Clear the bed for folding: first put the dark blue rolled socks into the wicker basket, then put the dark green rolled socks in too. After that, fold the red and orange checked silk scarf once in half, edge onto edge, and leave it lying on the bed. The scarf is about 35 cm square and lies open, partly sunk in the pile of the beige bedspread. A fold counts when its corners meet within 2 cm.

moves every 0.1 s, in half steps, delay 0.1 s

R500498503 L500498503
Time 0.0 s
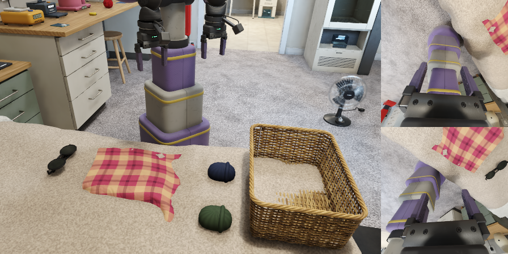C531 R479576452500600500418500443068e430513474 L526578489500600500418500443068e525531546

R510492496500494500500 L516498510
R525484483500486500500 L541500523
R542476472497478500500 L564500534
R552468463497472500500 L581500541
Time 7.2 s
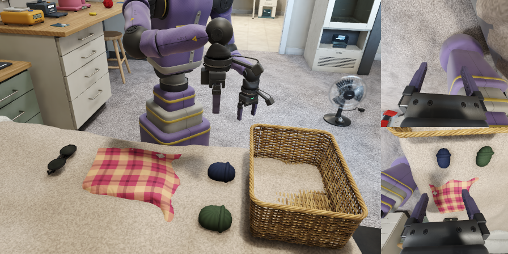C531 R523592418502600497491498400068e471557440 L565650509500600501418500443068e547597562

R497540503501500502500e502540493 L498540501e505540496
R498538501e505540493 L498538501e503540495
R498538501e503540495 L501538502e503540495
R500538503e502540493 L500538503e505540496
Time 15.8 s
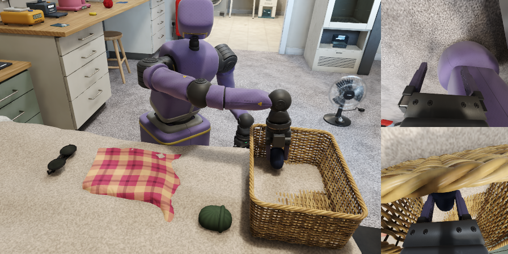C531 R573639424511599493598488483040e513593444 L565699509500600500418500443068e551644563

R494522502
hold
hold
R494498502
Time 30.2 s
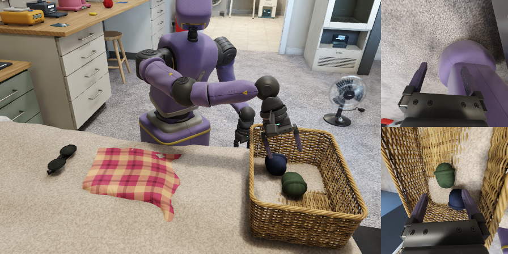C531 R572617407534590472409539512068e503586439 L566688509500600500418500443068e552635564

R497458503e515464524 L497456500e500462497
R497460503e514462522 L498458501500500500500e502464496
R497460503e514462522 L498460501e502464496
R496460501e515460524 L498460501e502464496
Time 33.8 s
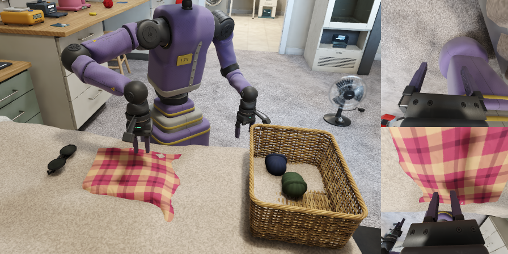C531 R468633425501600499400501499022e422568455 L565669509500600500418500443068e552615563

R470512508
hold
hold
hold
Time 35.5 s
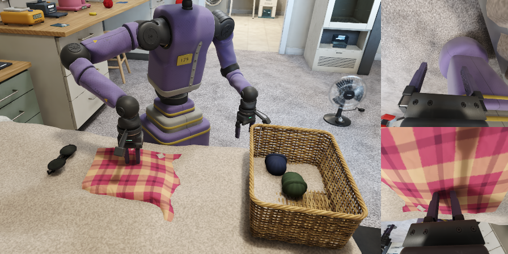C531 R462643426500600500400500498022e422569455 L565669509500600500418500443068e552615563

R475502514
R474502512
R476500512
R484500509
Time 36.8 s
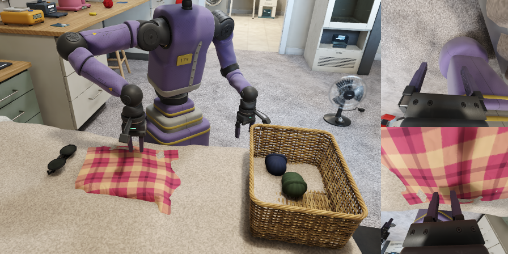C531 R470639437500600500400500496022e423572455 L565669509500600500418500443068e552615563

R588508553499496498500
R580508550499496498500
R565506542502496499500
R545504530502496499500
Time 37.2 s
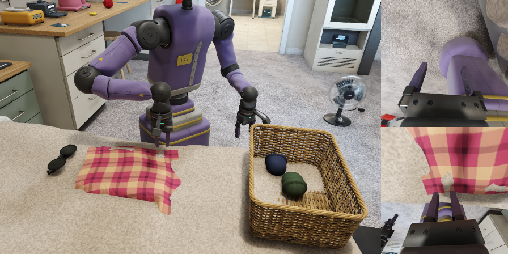C531 R488641448500600499400500493022e434593454 L565669509500600500418500443068e552615563

R523502517
hold
R500500503
hold
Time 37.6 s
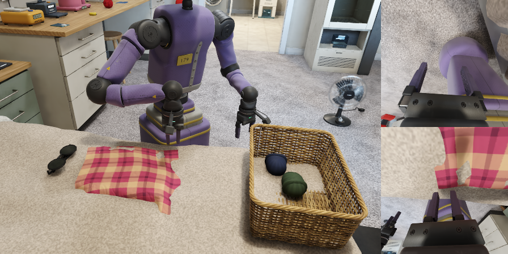C531 R493641451500600500400500491022e437596454 L565669509500600500418500443068e552615563

hold
hold
R500500500
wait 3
R500518503
R500536503
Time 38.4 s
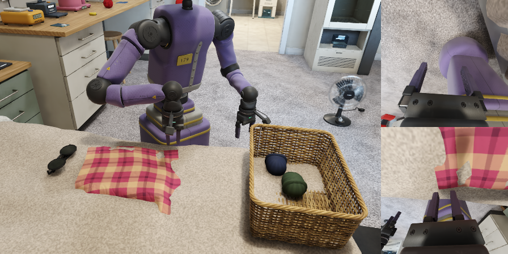C531 R493643451500600500400500491022e437597455 L565669509500600500418500443068e552615563

R500532503
R500524503
R500518503
R500512503
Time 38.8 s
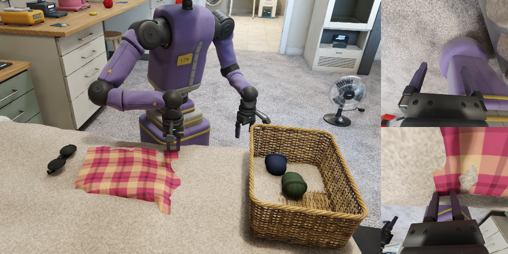C531 R493650451500600500400500491022e437599456 L565669509500600500418500443068e552615563

R498506501
hold
hold
R498506501500500500490
R498506501500500500490
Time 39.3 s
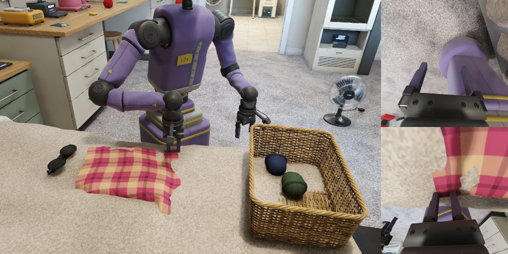C531 R493650451500600500400500491022e437599457 L565669509500600500418500443068e552615563

R498506501500500500491
R498506501500500500494
R498506501500500500494
hold
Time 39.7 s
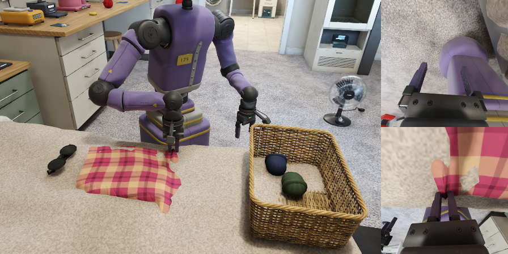C531 R493650451500600500400500491004e437599457 L565669509500600500418500443068e552615563

R498506501500500500495
hold
hold
hold
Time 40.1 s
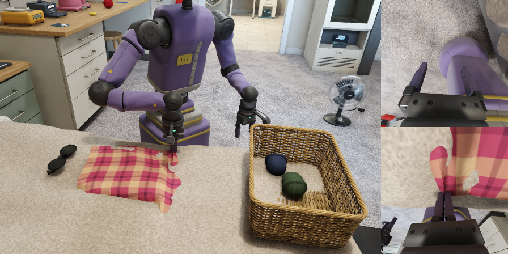C531 R493650451500600500400500491002e437599457 L565669509500600500418500443068e552615563

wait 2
R488490495
R474474488
R463456482
R455446475
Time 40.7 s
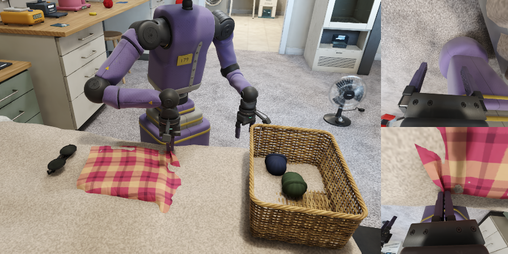C531 R488644448500600500400500491002e433593455 L565669509500600500418500443068e552615563

R447444469
R442446463
R437456457502500499500
R435468453500500497500
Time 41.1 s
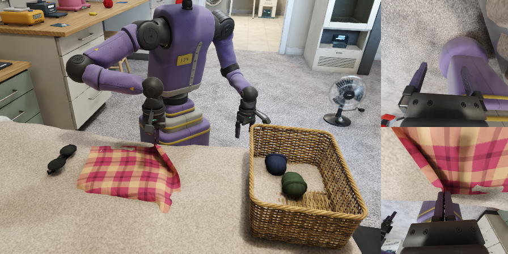C531 R476633440501600501400501491002e423572455 L565669509500600500418500443068e552615563

R436480447499500496500
R435488443499500493500
R435492443499500493500
R435494443499500493500
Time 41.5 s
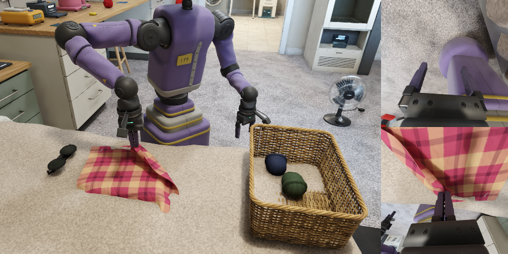C531 R461631427506600501401506491002e421553457 L565669509500600500418500443068e552615563

R433494444500500494500
R433494450500500494500
R432494461500500494500
R432496474500500494500
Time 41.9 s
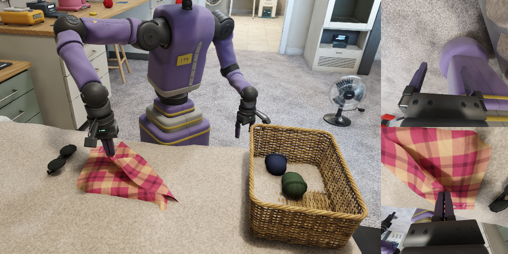C531 R446629415511599501401511492002e421551458 L565669509500600500418500443068e552615563

R441498487499500496500
R455502500500500497500
R476502505
hold
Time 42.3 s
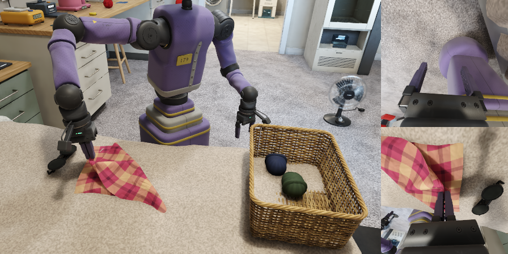C531 R436630413514599501401514492002e420551459 L565669509500600500418500443068e552615563

hold
hold
R500498503
R497498503
R481494503500500497500
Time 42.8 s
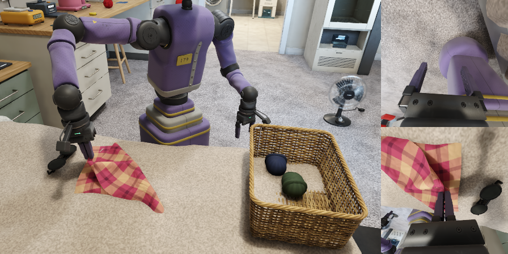C531 R436630413514599501401514492002e420551459 L565669509500600500418500443068e552615563

R464492507499500496500
R449494518500498494500
R442500531500498494500
R445504550500500494500
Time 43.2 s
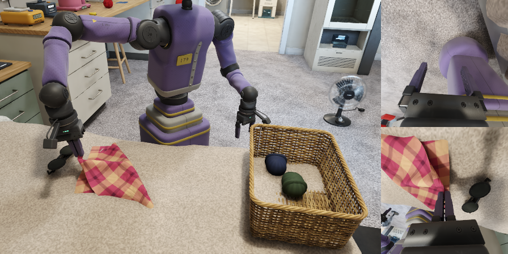C531 R425629417518598501402518491002e419549462 L565669509500600500418500443068e552615563

R457504566500500494500
R485492574502500493500
R513476573503500492500
R535466562502500493500
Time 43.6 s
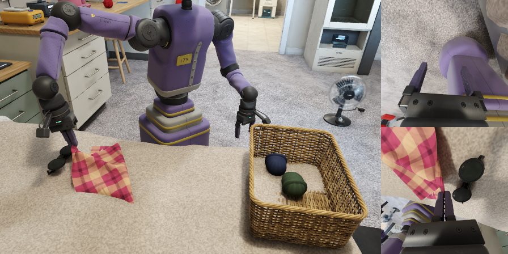C531 R421628432523597501403523492002e417541470 L565669509500600500418500443068e552615563

R546462550502500493500
R543464537502500493500
R535472525
R522484513500498497500
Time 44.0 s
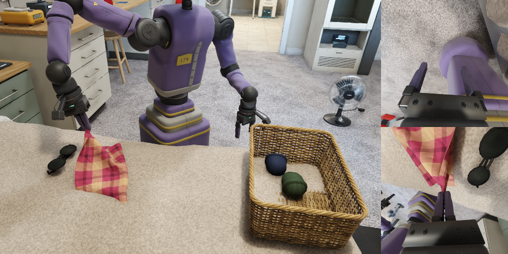C531 R430620440527596502404527492002e419533476 L565669509500600500418500443068e552615563

R508494506
hold
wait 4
R501496502
hold
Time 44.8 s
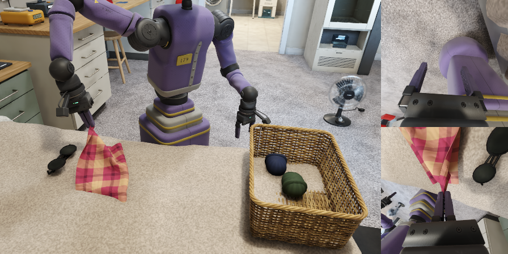C531 R431620440528596502404528491002e419532477 L565669509500600500418500443068e552615563

hold
hold
R496482490
R493464477e500500506
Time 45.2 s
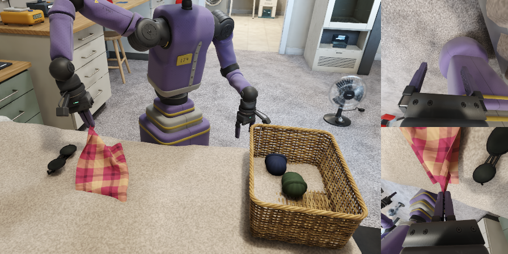C531 R430618439527596502404528491002e419532477 L565669509500600500418500443068e552615563

R493450467e494506508
R496442459e496506501
R515444456
R538454459499502498500
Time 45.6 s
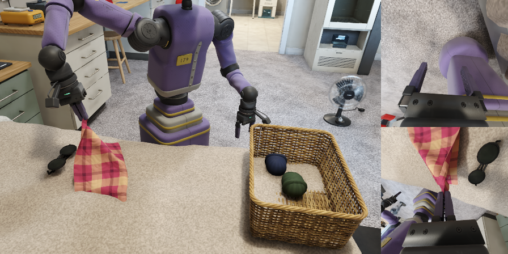C531 R431607430527596503404527491002e419532477 L565669509500600500418500443068e552615563

R562476473
R574500491500500497500
R572526510
R555546521
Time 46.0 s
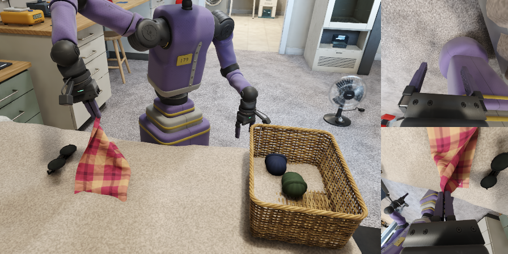C531 R445606427528596503404528492002e421531473 L565669509500600500418500443068e552615563

R518556530
R479560534
R458556534499500498500
R451550532
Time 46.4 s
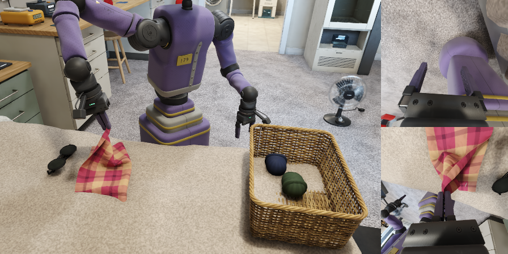C531 R443619433529596502405530492002e419535472 L565669509500600500418500443068e552615563

R454540526
R463530521
R479514513
R494502505
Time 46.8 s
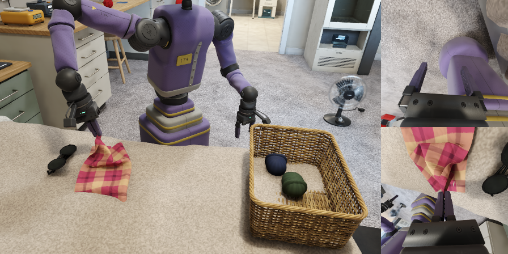C531 R435626438529596502405529492002e417538473 L565669509500600500418500443068e552615563

hold
hold
R510488494
R521474485e509488489
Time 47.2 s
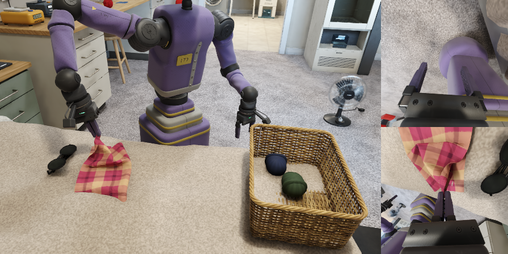C531 R436626437529596502405529492002e417538473 L565669509500600500418500443068e552615563

R527462479e512484490
R530454474500500497500e510486494
R526446472
R516438473
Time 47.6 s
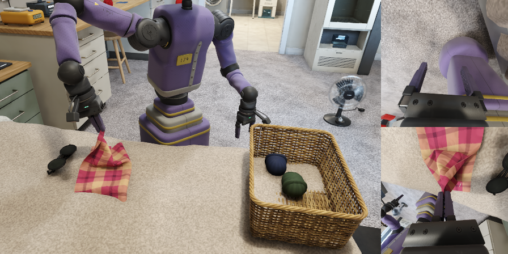C531 R442616431529596503405530492002e419534472 L565669509500600500418500443068e552615563

R507440478
R503446482
R500456487500500497500
R498468491
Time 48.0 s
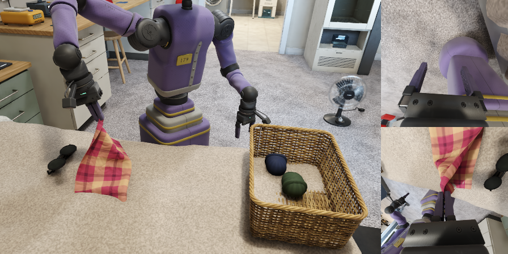C531 R443604426530595503405531492002e420531474 L565669509500600500418500443068e552615563

R497484497
hold
hold
hold
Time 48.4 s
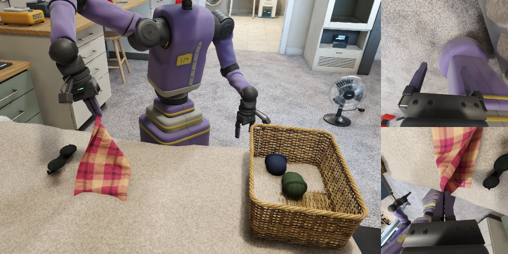C531 R443602426531595503405531492002e420531474 L565669509500600500418500443068e552615563

hold
hold
hold
hold
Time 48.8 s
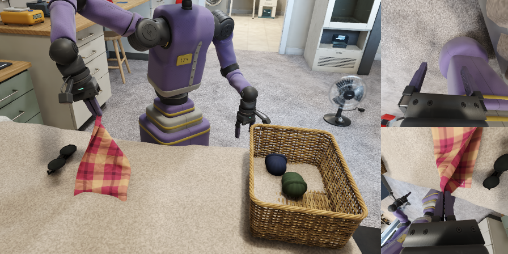C531 R443602426531595503405531492002e420531474 L565669509500600500418500443068e552615563

hold
hold
hold
hold
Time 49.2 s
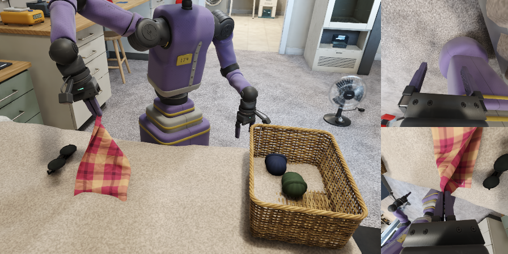C531 R443602426531595503405531492002e420531474 L565669509500600500418500443068e552615563

hold
R500514513499500498500
R498534525
R498548534
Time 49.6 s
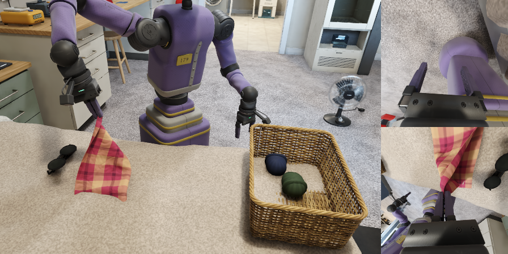C531 R442606428531595502405532492002e419532475 L565669509500600500418500443068e552615563

R496554538
R493558538
R490558538500500497500
R486558536
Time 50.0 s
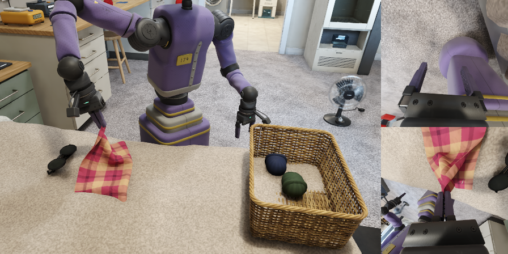C531 R441619436533595502406533492002e417535475 L565669509500600500418500443068e552615563

R480558535
R475556532
R472556529500500500500
R470554526
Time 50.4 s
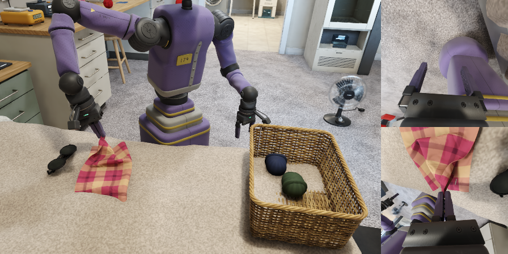C531 R436633443533594502406534492002e415542474 L565669509500600500418500443068e552615563

R468548525500500500500
R473538521
R481528514500500500500
R489514509
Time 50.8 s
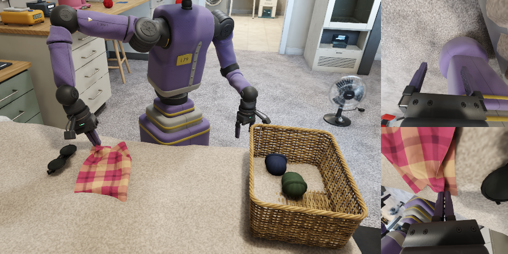C531 R430642447534594502406534492002e413549473 L565669509500600500418500443068e552615563

hold
hold
hold
R501498502500500500517
hold
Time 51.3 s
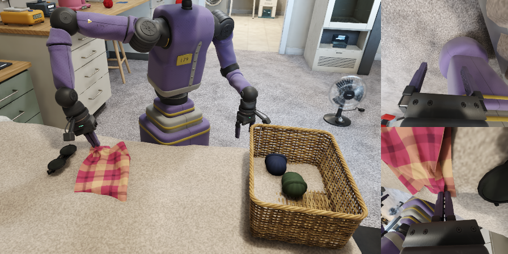C531 R430643447534594503406534492002e413549473 L565669509500600500418500443068e552615563

hold
R498500501
hold
hold
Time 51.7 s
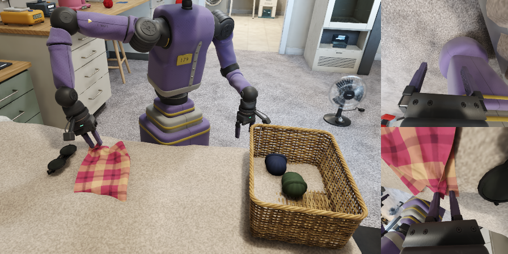C531 R430642447534594503406534492019e413549473 L565669509500600500418500443068e552615563

R498496501
R494484502
R491474502
R490470501
R490472501
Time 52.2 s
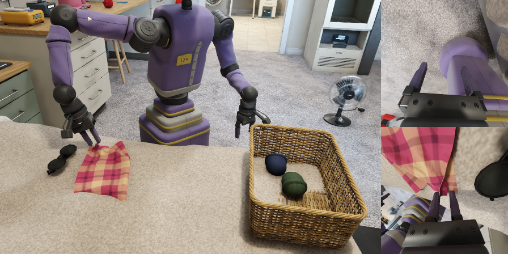C531 R428639447534594503406534492019e413546476 L565669509500600500418500443068e552615563

R491472502
R493478501e504486505
Re503494497
hold
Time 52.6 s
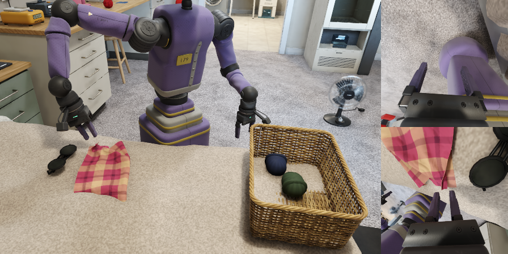C531 R426634447534594503406534492019e413543477 L565669509500600500418500443068e552615563

hold
hold
R508498503499508496515
R514498504498518491500e492508518
R518500506496526490500e489510528
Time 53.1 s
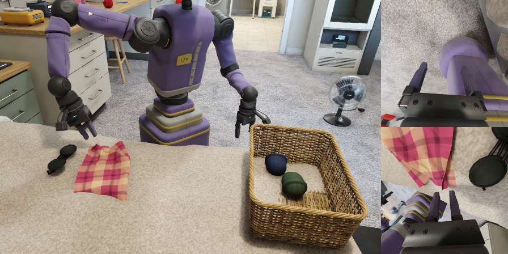C531 R428634447536593501407536496019e412544479 L565669509500600500418500443068e552615563

R521500506496528490500e491510526
R522498504496530490500e491510529
R522498504496532490500e491512532
R522500507495532488500e492512531
